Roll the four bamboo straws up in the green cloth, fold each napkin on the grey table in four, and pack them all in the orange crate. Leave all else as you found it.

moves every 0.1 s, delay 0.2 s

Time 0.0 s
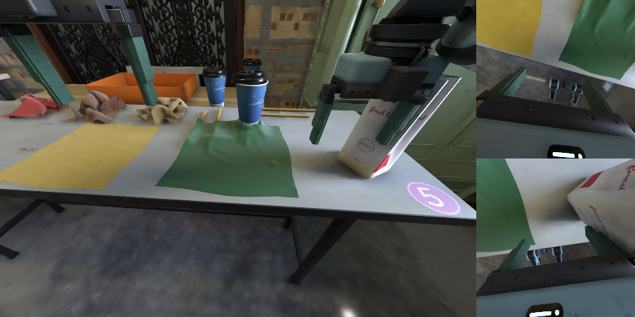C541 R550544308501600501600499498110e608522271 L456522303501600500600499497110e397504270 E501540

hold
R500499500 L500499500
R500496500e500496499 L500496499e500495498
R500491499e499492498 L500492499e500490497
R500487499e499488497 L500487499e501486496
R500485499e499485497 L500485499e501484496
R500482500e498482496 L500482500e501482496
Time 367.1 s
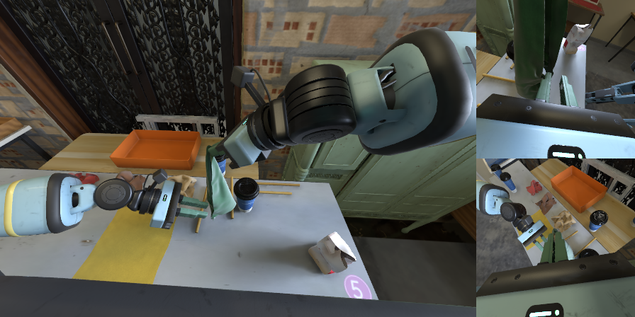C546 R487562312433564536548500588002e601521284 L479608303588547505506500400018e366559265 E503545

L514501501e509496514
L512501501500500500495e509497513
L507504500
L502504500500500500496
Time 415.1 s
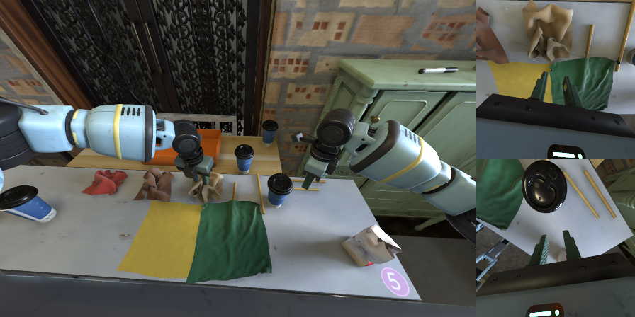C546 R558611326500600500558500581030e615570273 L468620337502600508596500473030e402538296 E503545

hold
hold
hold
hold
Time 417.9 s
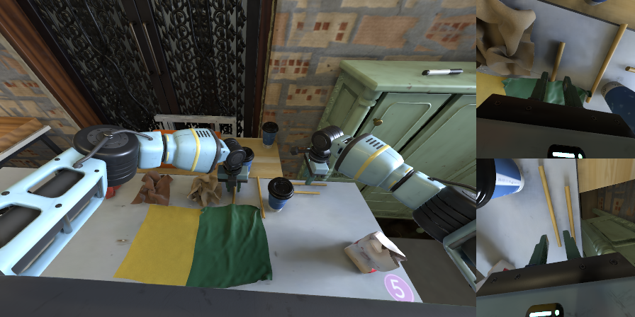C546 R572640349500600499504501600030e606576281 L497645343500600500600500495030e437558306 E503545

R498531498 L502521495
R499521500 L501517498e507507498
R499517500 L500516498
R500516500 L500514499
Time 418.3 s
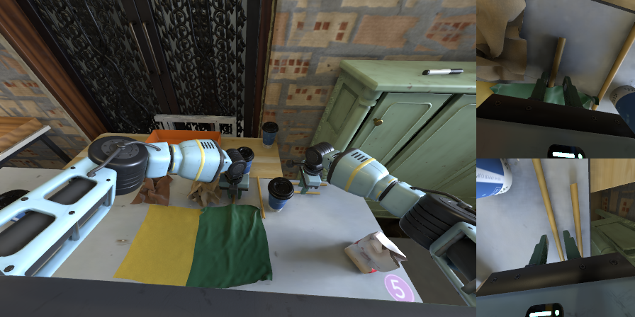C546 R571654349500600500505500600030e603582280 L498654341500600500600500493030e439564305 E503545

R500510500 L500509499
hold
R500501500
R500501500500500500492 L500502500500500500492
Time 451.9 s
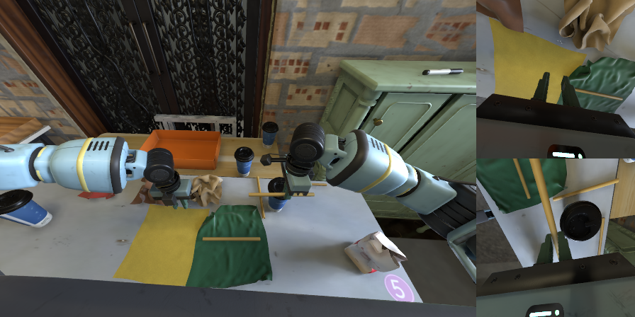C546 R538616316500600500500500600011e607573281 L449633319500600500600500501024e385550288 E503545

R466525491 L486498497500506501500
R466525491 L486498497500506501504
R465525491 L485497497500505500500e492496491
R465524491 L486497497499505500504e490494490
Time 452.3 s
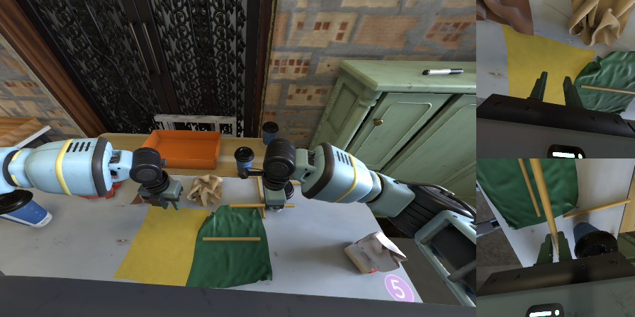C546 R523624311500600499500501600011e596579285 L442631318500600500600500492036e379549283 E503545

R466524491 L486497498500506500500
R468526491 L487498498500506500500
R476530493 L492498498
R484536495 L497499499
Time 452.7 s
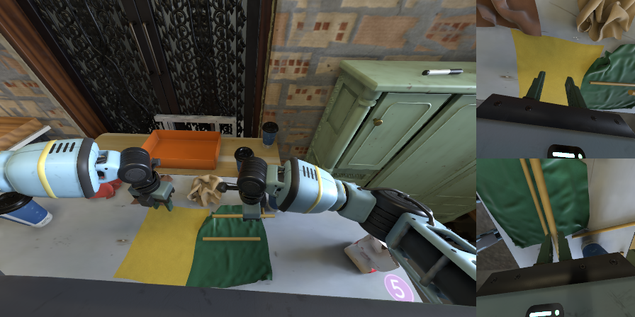C546 R508635307500600499500501600011e583586287 L436630317500600500599500483040e375548279 E503545

R489538497
R491536498501500500500
R495522499
R498507499
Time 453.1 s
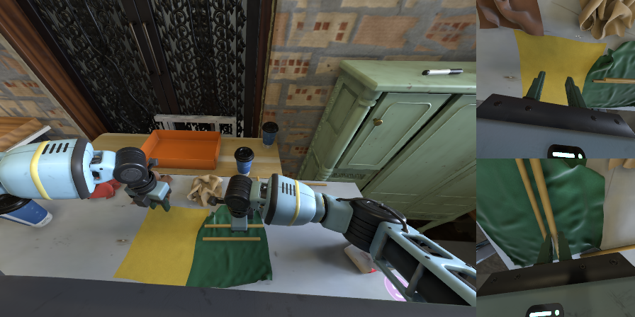C546 R500650305500600499500501600011e575592285 L434630317500600500598500482040e373547277 E503545

R500500500500500500500
hold
R500501500
R499505499
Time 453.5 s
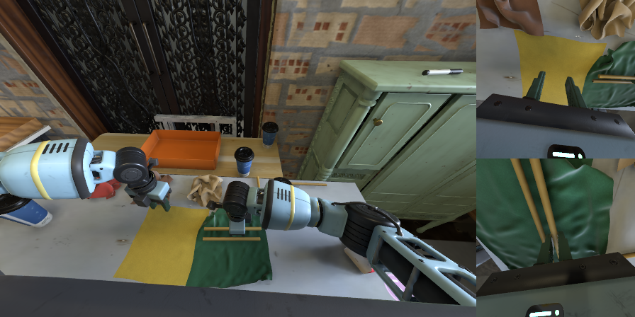C546 R500654305500600500500500600011e574595283 L434630317500600500598500482040e373547277 E503545

R497510498e497501500
R497512497
R498511497500500500515
R498507498
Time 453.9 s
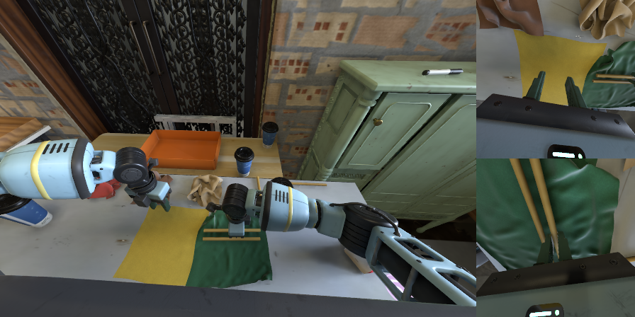C546 R499657305500600500500500600011e573595283 L434630317500600500598500482040e374547277 E503545

R499503499500500500504
hold
hold
hold
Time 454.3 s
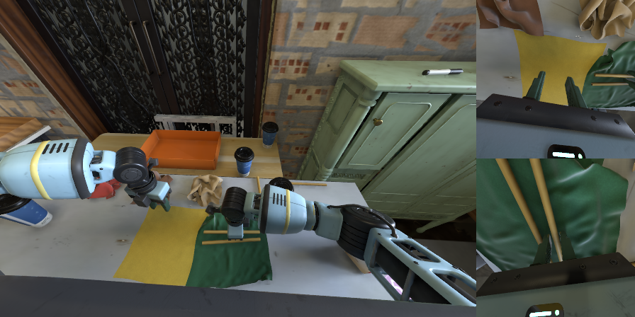C546 R498659304500600500500500600019e572596283 L434630317500600500598500482040e374547277 E503545

hold
hold
R500481500
R501463501
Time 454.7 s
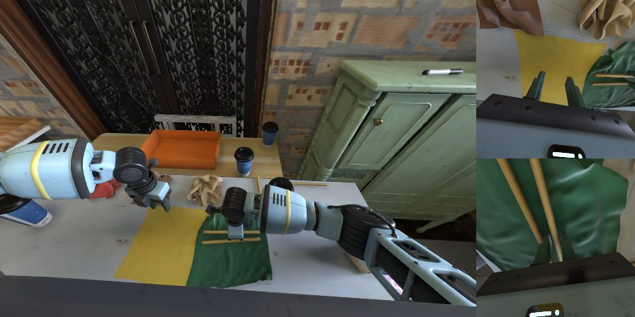C546 R498659304500600500500500600019e572596283 L434630317500600500598500482040e374547277 E503545

R508460503
R517467504
R521469505
R520469505
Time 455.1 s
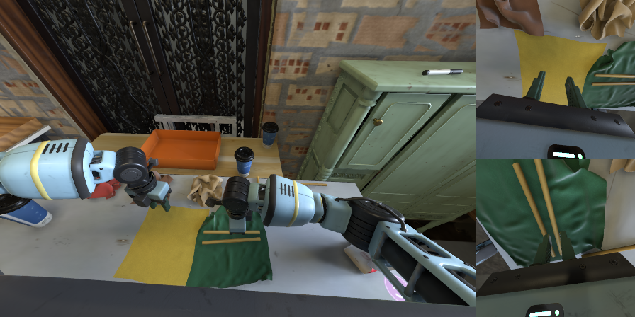C546 R501646305500600500500500600019e575592285 L434630317500600500598500482040e374547277 E503545

R520469505
R521470506500500500504
R526472510
R532475514499500500507
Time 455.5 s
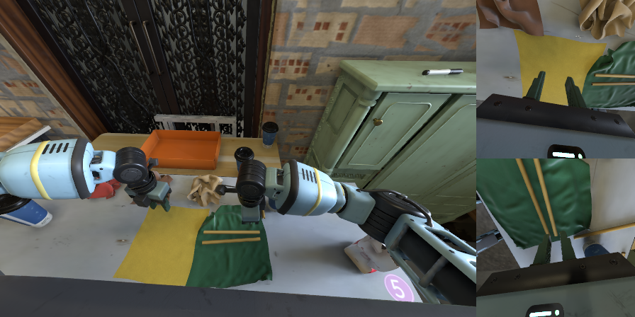C546 R509634306500600500500500600019e583586287 L434630317500600500598500482040e373547277 E503545

R535476517e527481498
R535476517500500500504
R534476517
R534478518e525474497
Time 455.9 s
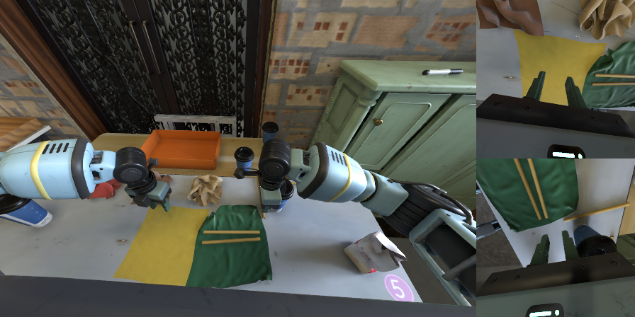C546 R524621313500600500500500600030e594579286 L434630317500600500598500482040e373547277 E503545

R535486522500501500500e523474496
R536494527500502500500
R536499528
R536499528500501500500
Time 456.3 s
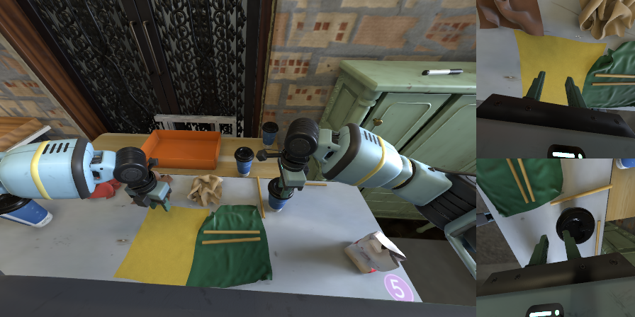C546 R539614322500600500501500600030e605570284 L434630317500600500598500482040e374548278 E503545

R536499528500502500500
R536499529
R536499528501502500500
R535501528
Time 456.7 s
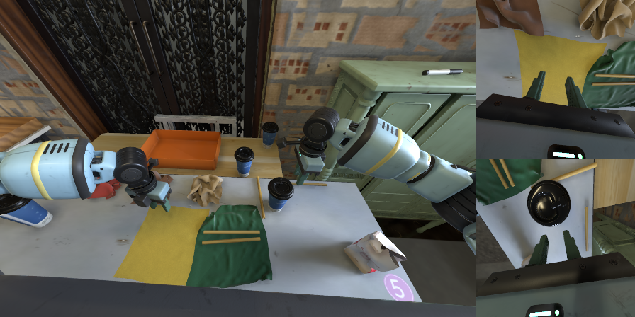C546 R555614334500600499503501600030e610567282 L434630317500600500598500482040e374548278 E503545

R530513527
R524526526
R521533525
R521534525
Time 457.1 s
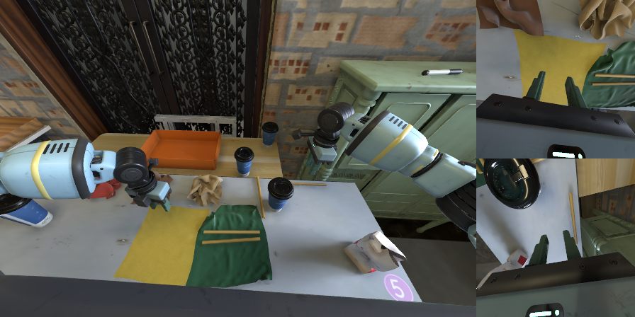C546 R569617346500600500505500600030e611566281 L434630317500600500598500482040e374547278 E503545

R521534524
R519534523
R512536515
R504539506
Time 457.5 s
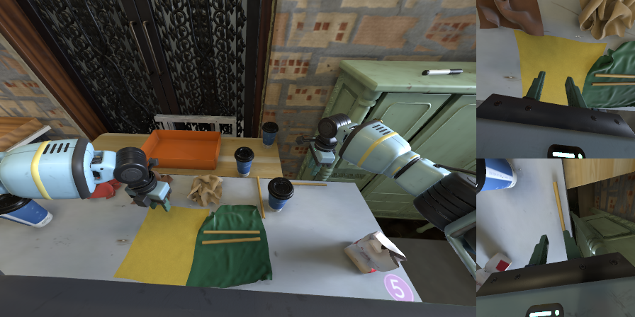C546 R578631357500600499505501600030e605570284 L434630317500600500598500482040e374547278 E503545

R500540503
R499537502
R499523501500501500500
hold
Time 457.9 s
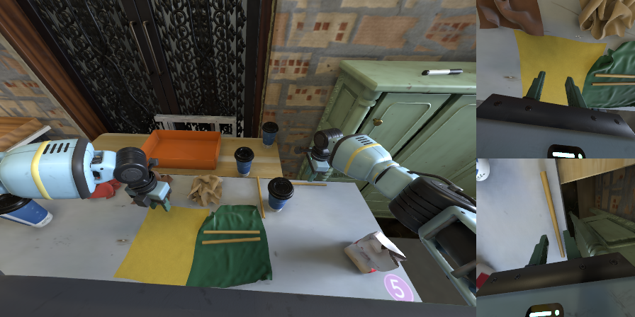C546 R580648360500600500504500600030e597576286 L434630317500600500598500482040e374547278 E503545

R500500501
R500500500
R500501500
R500505500
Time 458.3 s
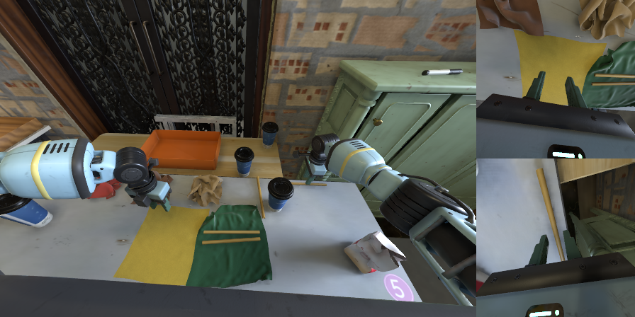C546 R580652360500600500505500600030e594578287 L434630317500600500598500482040e374547278 E503545

R500510500
R500513499
R500513500
R500513500
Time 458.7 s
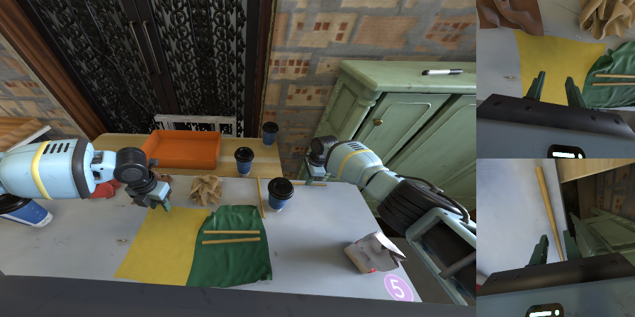C546 R580654360500600500505501600030e592579287 L434630317500600500598500482040e374547278 E503545

R499512500
R500507500
R500502500
hold
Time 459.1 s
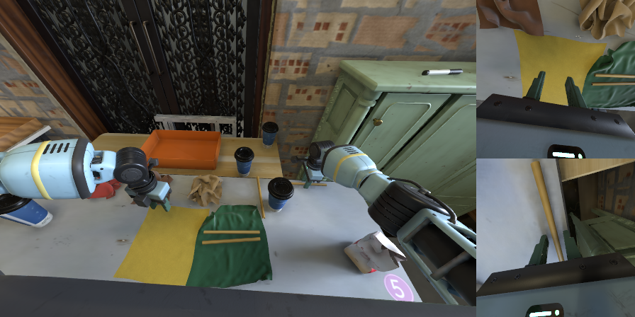C546 R580660360500600499505501600030e589581287 L434630317500600500598500482040e374547278 E503545

R500500500500500499492
hold
hold
hold
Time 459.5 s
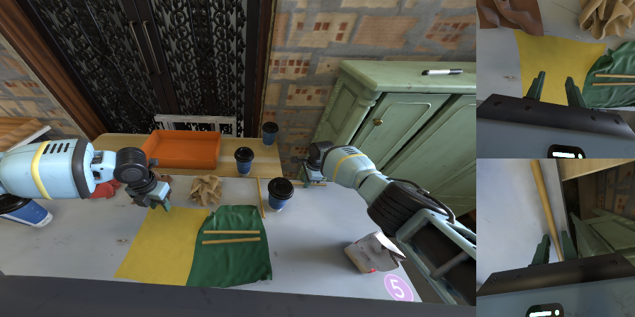C546 R580660360500600500505500600022e588581287 L434630317500600500598500482040e374547278 E503545

R500500500500500500492
hold
R500500500500500500494
hold
